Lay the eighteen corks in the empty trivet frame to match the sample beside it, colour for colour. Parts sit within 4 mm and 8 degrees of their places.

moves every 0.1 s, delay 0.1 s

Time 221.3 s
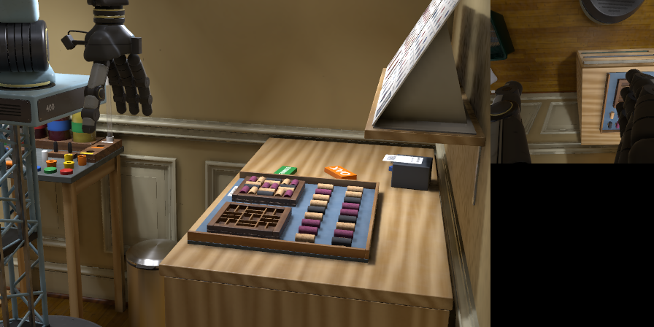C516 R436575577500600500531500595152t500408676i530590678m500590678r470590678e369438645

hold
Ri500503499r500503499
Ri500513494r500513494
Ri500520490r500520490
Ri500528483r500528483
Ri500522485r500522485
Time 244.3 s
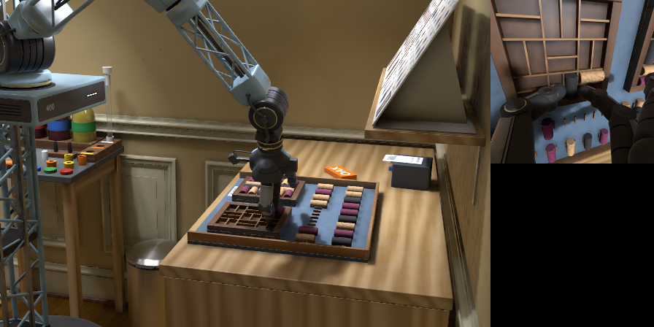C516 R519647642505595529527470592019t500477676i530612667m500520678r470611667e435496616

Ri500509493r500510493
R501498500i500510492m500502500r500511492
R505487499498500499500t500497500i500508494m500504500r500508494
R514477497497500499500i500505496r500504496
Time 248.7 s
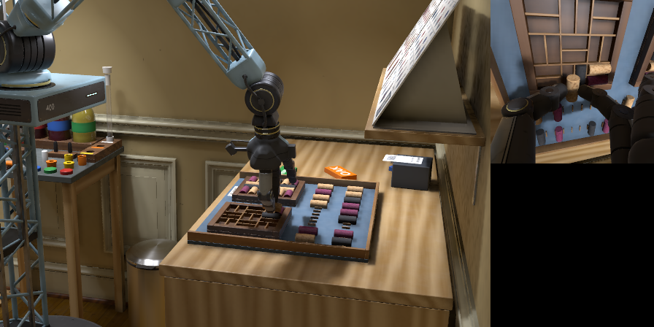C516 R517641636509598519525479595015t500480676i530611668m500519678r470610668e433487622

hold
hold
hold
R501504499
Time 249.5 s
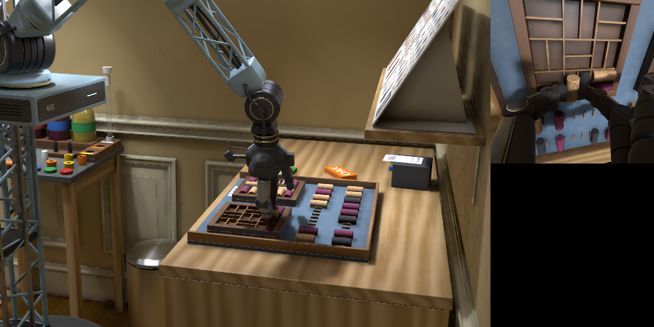C516 R517645636507598520525479595015t500480676i530611668m500519678r470610668e435490621

Rt500499500i500501500m500501500
R502500500
Rt500499500m500501500
R500500500t500498500m500501500
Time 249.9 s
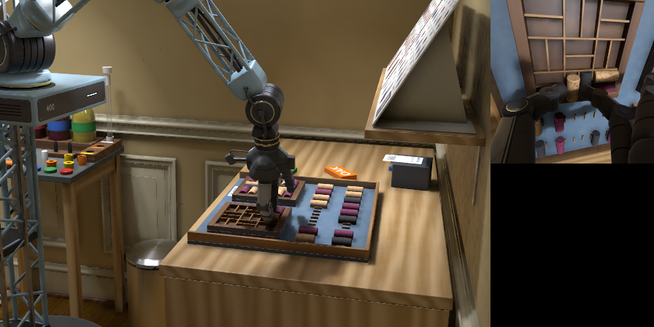C516 R517647636507598520525479595017t500480676i530612667m500520678r470610668e435491621

Rt500497500m500502500
Rt500497500i500505496r500505497
Ri500507494r500510493
Ri500506495r500510493
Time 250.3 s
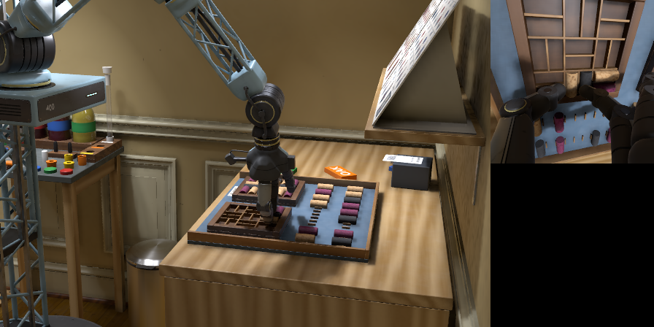C516 R517647636507598520525479595021t500477676i530611668m500521678r470611667e435491621

Rt500499500r500509493
hold
Ri500512490
R502494501t500497500m500503500r500502498
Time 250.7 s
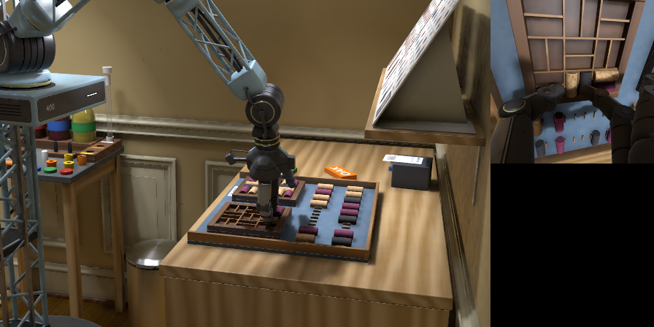C516 R517647636507598520525479595023t500476676i530613667m500522678r470623659e435491621

R506483503499500499500i500510492
R520478509498500498500m500502500
R540482517497500497500i500504496
R557490523495500497500i500502498
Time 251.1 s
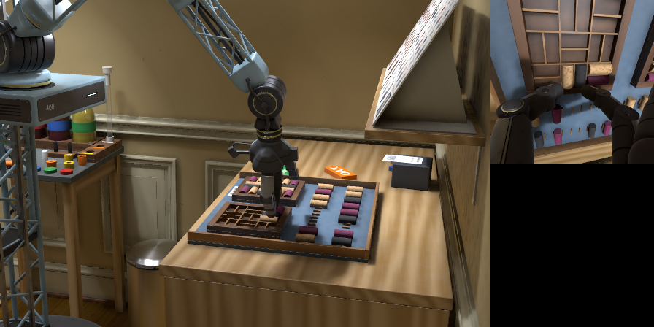C516 R523640638509598518524480595028t500473676i530623659m500524678r470624657e437488626

R564496526494500497500
R565498528494500496500
R565499527495500495500
R560504525495500495500
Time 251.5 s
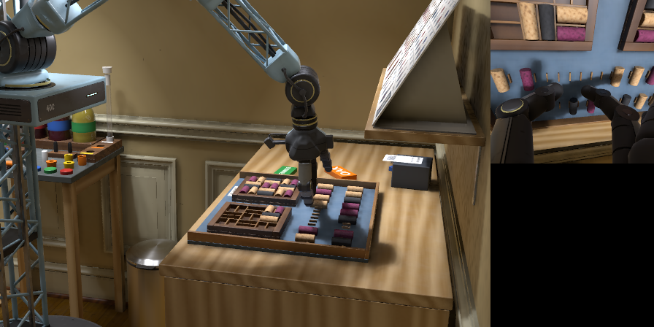C516 R546638648512599512524486596028t500473676i530624657m500524678r470624657e449494637

R552512521495500496500
R537517515496500496500
R519516507
R505511501
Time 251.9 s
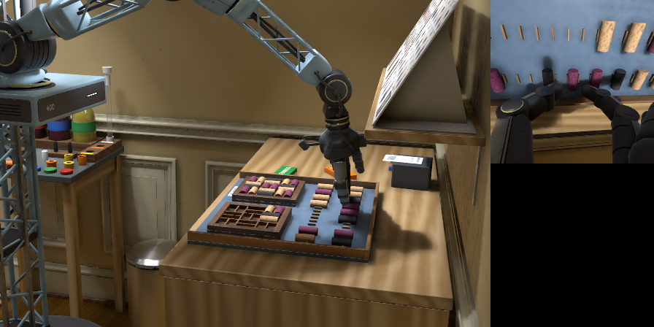C516 R567642657517598506523490597028t500473676i530625657m500524678r470624657e461506649

R500505499499500499500
hold
hold
hold
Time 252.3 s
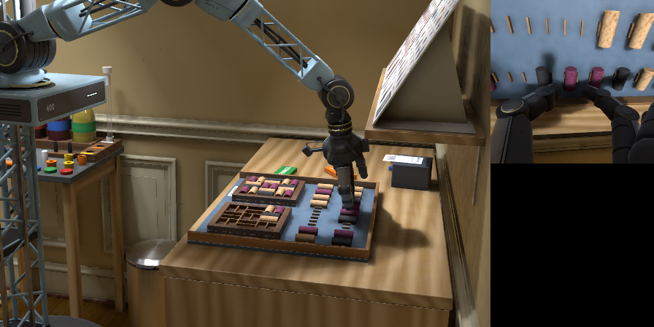C516 R569645658518598505523491597028t500473676i530625657m500524678r470624657e462508650

hold
R500508500
R499515500
R499517500
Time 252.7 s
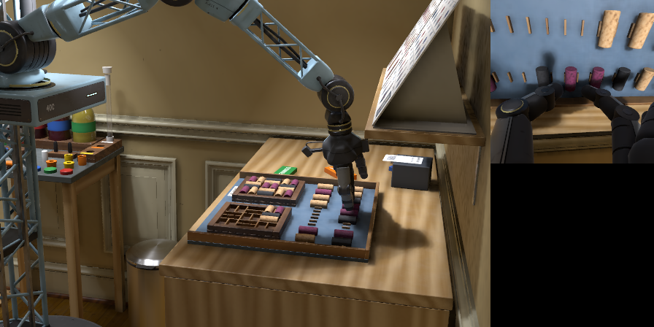C516 R568647658518598505523491597028t500473676i530625657m500524678r470624657e463510650

R500511500
R500505500
R500503500t500502500m500498500
R500502500t500506500m500495500
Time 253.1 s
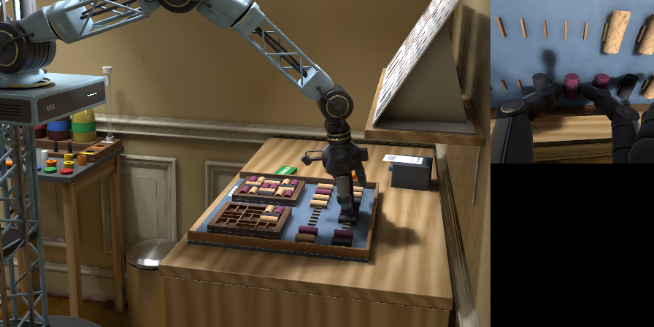C516 R568651658518598505523491597028t500473676i530625657m500524678r470624657e464512650

R500502500m500495500
Rt500505500m500495500
Rt500501500m500498500
Rt500504499i500496503m500495499r500497503
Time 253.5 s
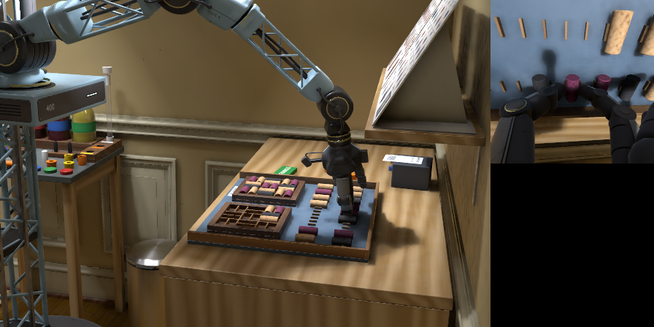C516 R568652657518598505523491597018t500478676i530625657m500520678r470624657e464512650

Ri500493506m500495498r500494505
R499498500500501500500i500493506r500493506
R498490500500504500500i500493506r500492506
R496479498501509500500i500494505m500496499r500492506
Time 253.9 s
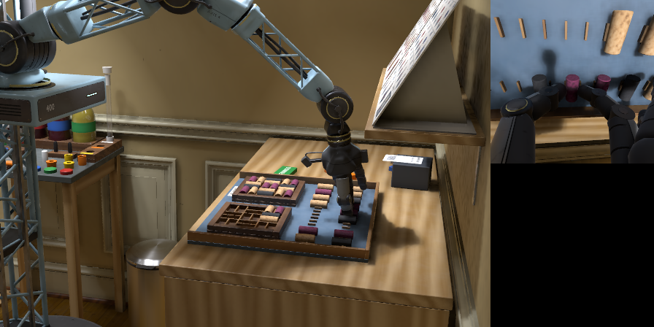C516 R568652657518598504523491597015t500479676i530619662m500518678r470619661e464512650

R485469492502521500500t500504499i500496503
R470467484503533500500i500499501r500496503
R455477476504541500500
R446491471505544500500
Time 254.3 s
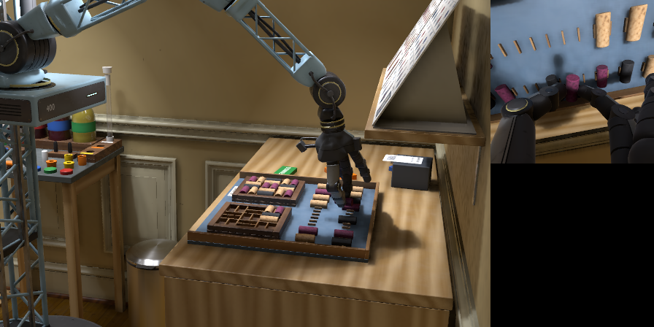C516 R562641654520598501550489586015t500480676i530614666m500518678r470612667e459498653

R443500468505545500500t500503499i500502498
R443500468504544500500
R443500470503543499500
R446501471503542498500
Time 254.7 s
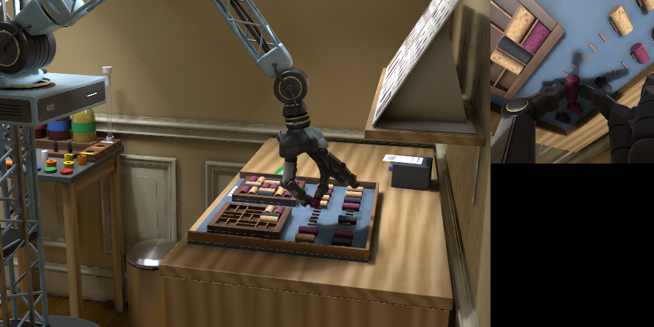C516 R537639639520598494593483531015t500480676i530613667m500518678r470611668e449480660

R453505474502537498500
R463508480502530499500
R478510489501520500500
R491509495500511500500
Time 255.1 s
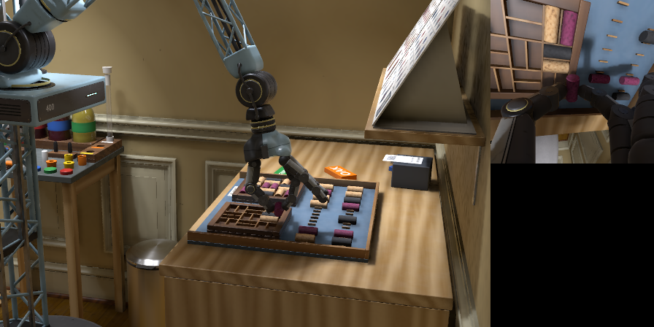C516 R520640629520597488597479485015t500480676i530612668m500518678r470611668e447476663

R498506499
R500502500499501501500
R500500500
hold
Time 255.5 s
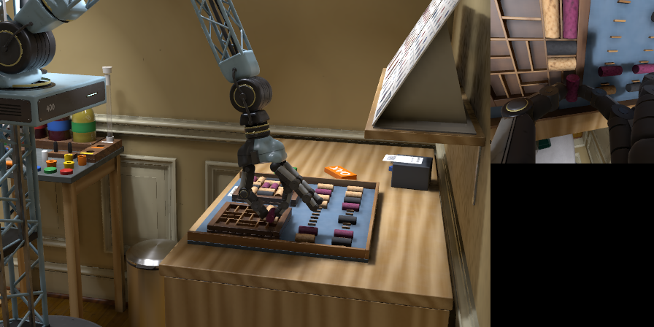C516 R517643628518597486595479475015t500480676i530612668m500518678r470611668e448477665

hold
hold
R500504499501499500500
R500509498502499499500
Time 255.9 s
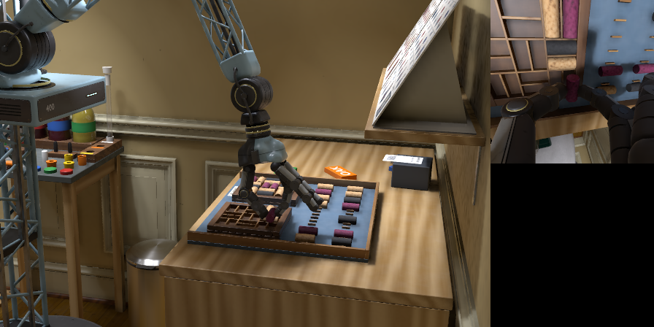C516 R517643628518597486595479476015t500480676i530612668m500518678r470611668e448477665

R499510498
R499508498
R500504500
R500502498t500502499i500504497m500496499
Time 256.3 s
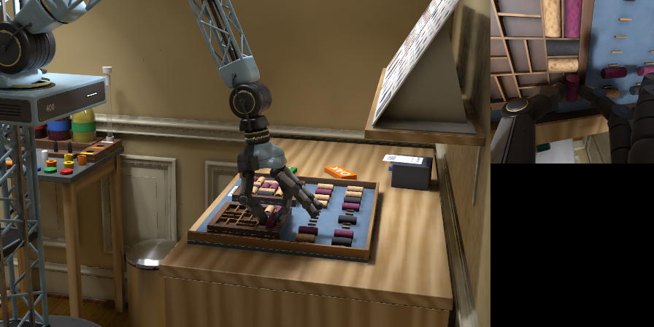C516 R517647627519598488595479476015t500480676i530612668m500518678r470611668e449479661

R499503498t500501500i500501499m500499500
R499505499t500499500i500501500m500501500
R500504500
Rt500499500m500501500
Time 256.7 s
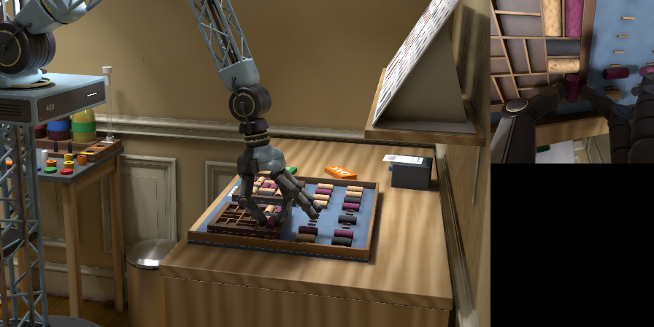C516 R517648627519598488595479476016t500480676i530611669m500519678r470611668e450480661

Rt500498500i500500501m500502500
Rt500496500i500497502m500503500
Rt500497500i500498501
R500499500500499500500t500499500i500502499m500501500r500501499
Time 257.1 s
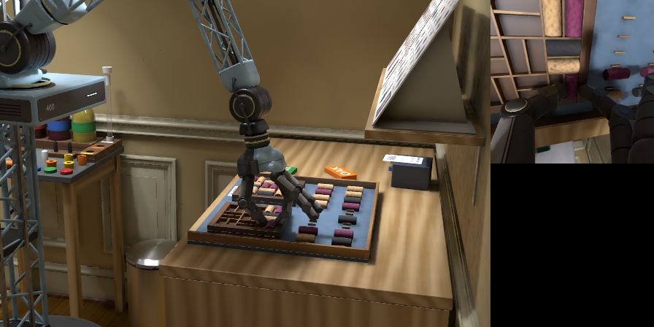C516 R517648627519598488595479476020t500477676i530609670m500521678r470611668e450480661

R501491502500496501500t500497500i500512492m500503500r500507495
R504483506500491501500t500497500i500510493m500503500r500510492
R514479519499479502500i500513490r500510492
R524481533498467502500i500509492r500507494
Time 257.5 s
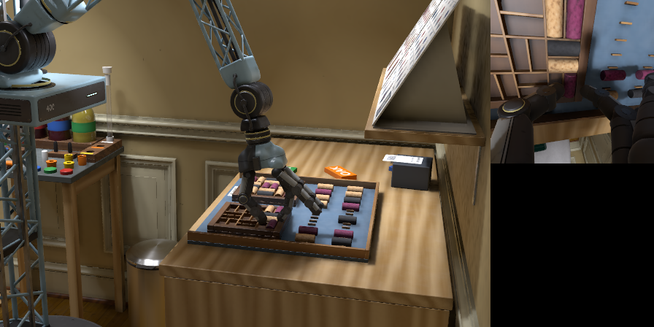C516 R518645628519598489596480482025t500475676i530615666m500523678r470616664e448478660

R532489544498459503500r500505496
R536495548498456503500i500505496
R537499549497456503500i500503497
R537500549497456502500e513517499
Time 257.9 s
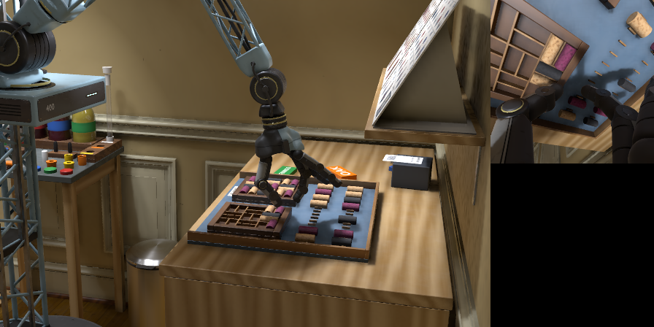C516 R532640648518598497589485543028t500474676i530620661m500524678r470624657e449480659

R536500550497456501500i500505496
R535501547497458500500i500505496
R530507539497464499500
R523512530498470499500i500504496
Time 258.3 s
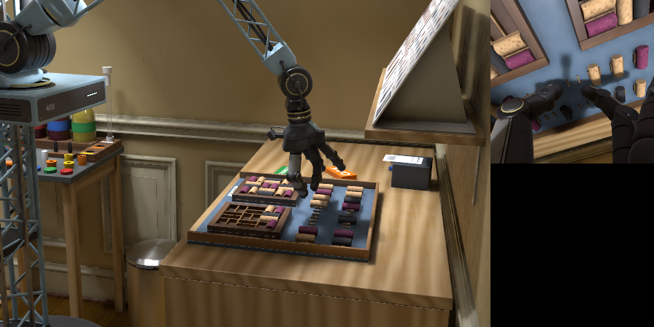C516 R545640666516599502553489584028t500473676i530621660m500524678r470624657e453486659

R512514517499480500500i500502498
R505510506500489499500
R500505501500496499500
R499502501
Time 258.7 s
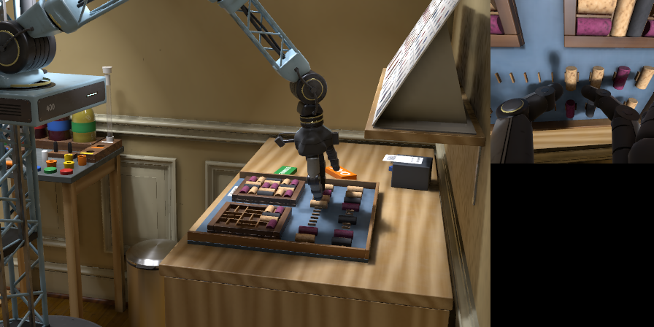C516 R551645674515599505524491597028t500473676i530624657m500524678r470624657e458494658

hold
R500500500
R500501500
R500507500
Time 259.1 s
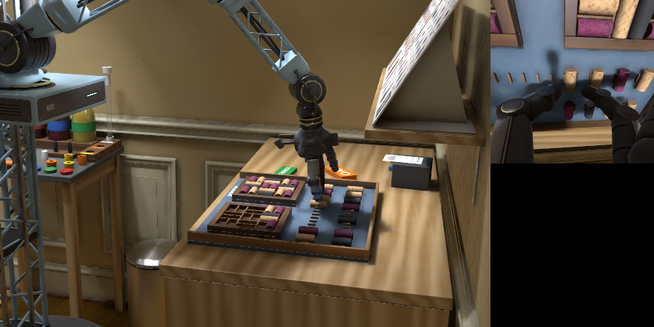C516 R551645675516599505523491597028t500473676i530625657m500524678r470624657e458495657

R500514501
R500515500
R500511500
R499506500
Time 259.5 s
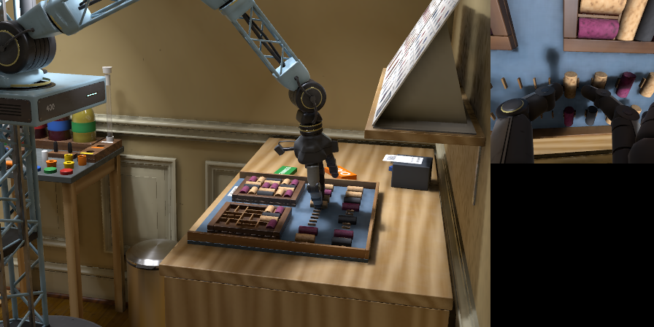C516 R551651675516599505523491597028t500473676i530625657m500524678r470624657e460498658

R499503500t500502500m500498500
R500502499t500505500m500495500
Rm500495500
Rt500505500m500495500
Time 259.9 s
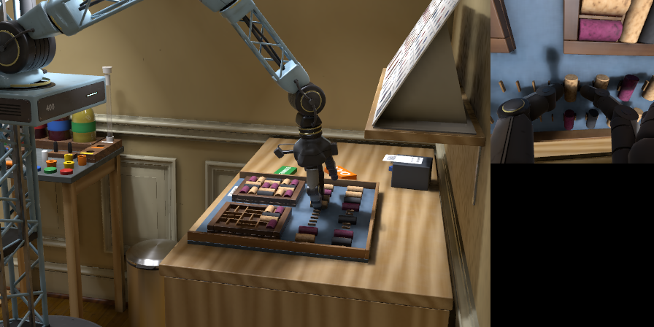C516 R551652675516599505523491597023t500476676i530625657m500522678r470624657e460499658

Rt500501500m500498500
Rt500503499i500496503m500495498r500496503
R500500500t500503499i500493506r500493506
R500498500i500493506r500493506
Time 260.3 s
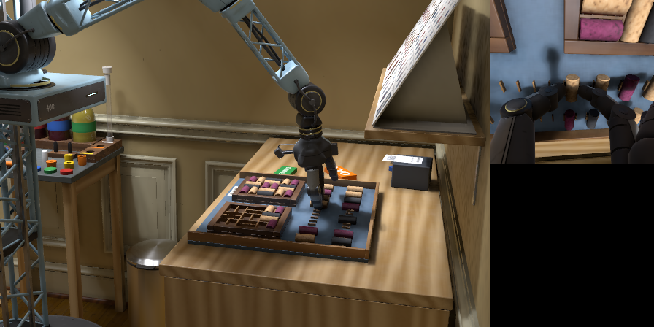C516 R551652675516599505523491597016t500479676i530622659m500518678r470622659e460499658

R499490500501504500500t500503499i500493506r500493505
R496479497501509501500i500494505r500493505
R487470486502521502500i500496503r500494504
R476467474504533502500t500503499i500499501
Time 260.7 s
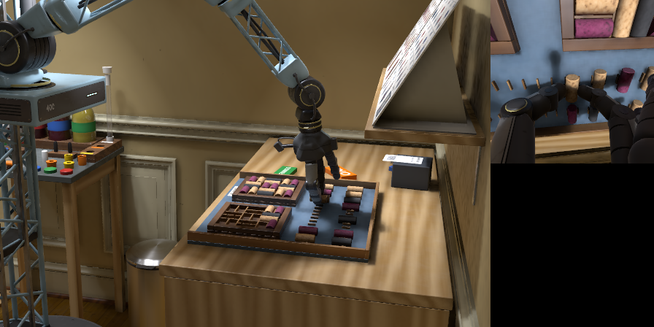C516 R550646674515599505532490594016t500479676i530615665m500518677r470614665e459496658

R466477461505541501500
R458491453506544501500
R456501451506544501500i500502499r500499501
R456501450506544500500
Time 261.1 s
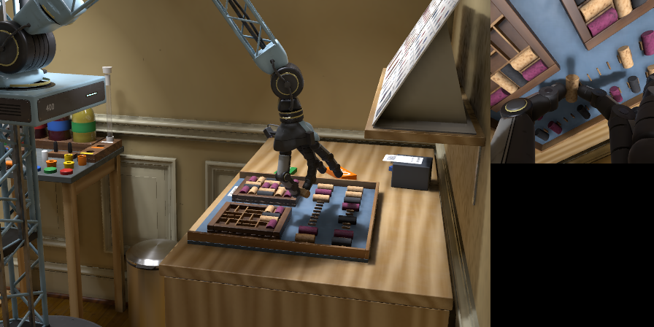C516 R535639657516599503579485559016t500479676i530615665m500518677r470611667e450482658

R456500451506543499500
R457501453505542499500
R463505459504537499500
R471508469502530498500
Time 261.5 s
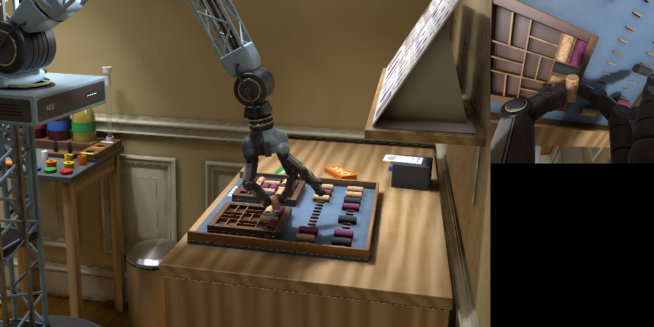C516 R518639636519598500598481500016t500479676i530615665m500518677r470611668e442474653

R482509481501519499500
R492509492501511499500
hold
R500502500
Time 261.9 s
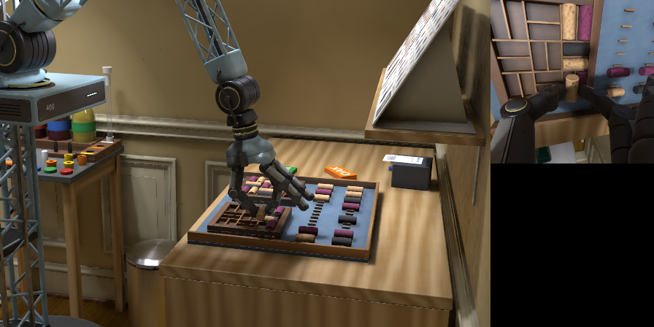C516 R511643629521598497594479474016t500479676i530615665m500518677r470611668e441474651

hold
hold
R500504498
R500508497
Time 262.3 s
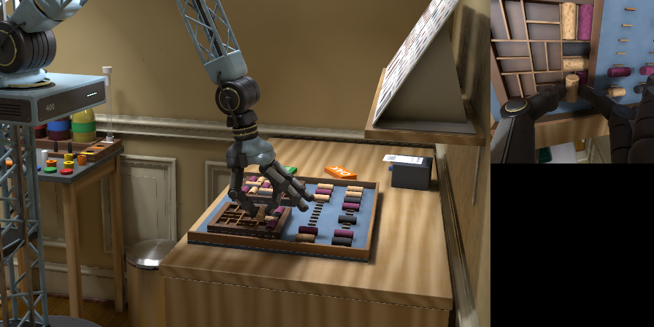C516 R511643629521598497594479475016t500479676i530615665m500518677r470611668e441474651

R500509498
R500507499i500501499m500498500
R499504499t500501500m500499500
R499502498t500499500i500501500m500501500
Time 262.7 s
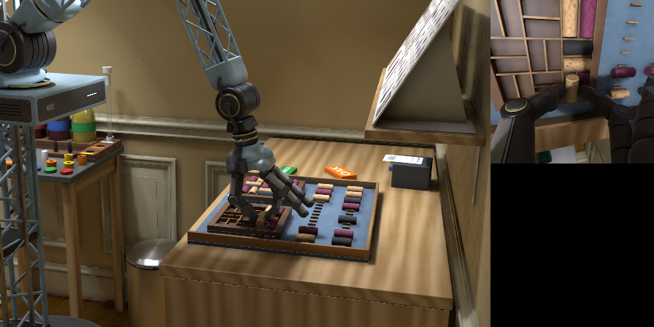C516 R511646628521598497594479475016t500479676i530614666m500518678r470611668e442477649

hold
Rt500498500i500502499
Rm500501500
Rt500498500m500502500r500502499
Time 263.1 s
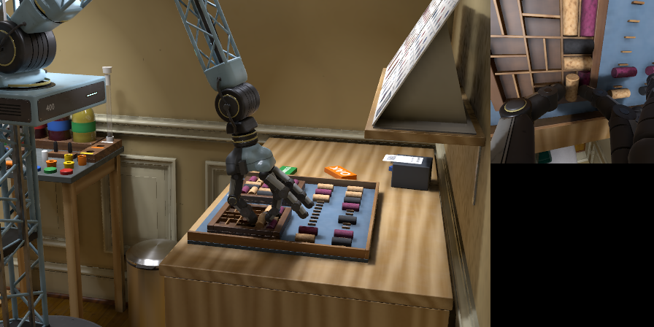C516 R511646628521598497594479475018t500478676i530615665m500519678r470611668e442477649

Ri500505496r500508495
R500499500i500507494m500502500r500510492
R501493500500498500500t500497500i500508494m500504500r500509492
R505485501500494501500i500505495r500507494
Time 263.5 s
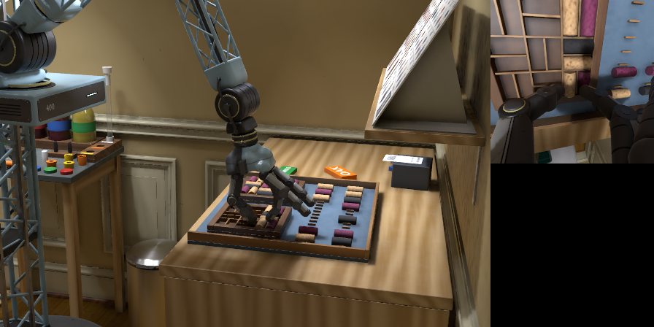C516 R511646628521598497595479476023t500476676i530621660m500522678r470619661e442476649

R518480505498483502500i500503497
R532481510497471502500i500502498r500503498
R544489515496462503500
R550495515495459502500
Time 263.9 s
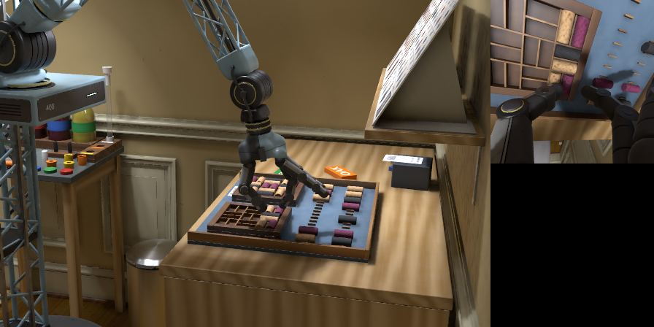C516 R520639631519598500598481505027t500474676i530621660m500524678r470625657e441475649

R553499517494458501500i500504496
R553500517494459500500
R552500517494459499500
R552500517495459498500i500504496
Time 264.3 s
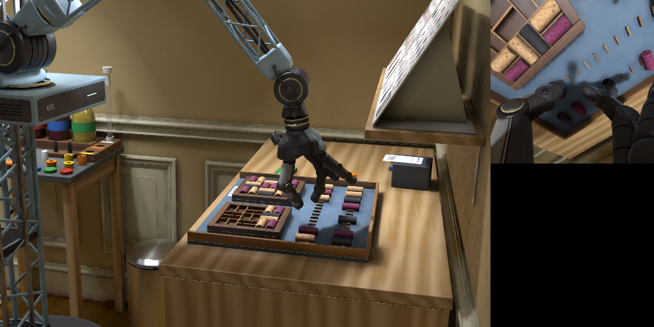C516 R542638638516599502577486562027t500474676i530622660m500524678r470625657e448486646

R550501517495460497500
R547504515496463497500
R536511511497469496500
R524517507498475496500
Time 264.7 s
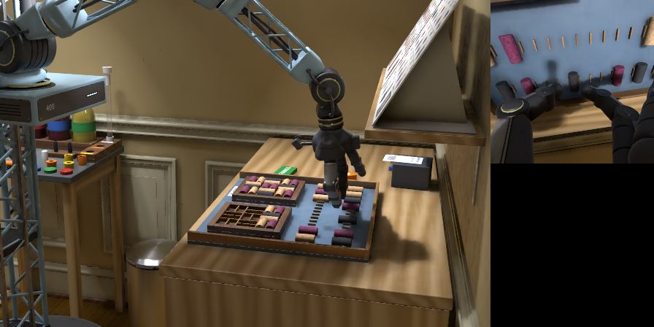C516 R562640645516599505532490594027t500474676i530622660m500524678r470625657e455501642

R512515503498484497500
R504509501499491498500
R500504501
hold
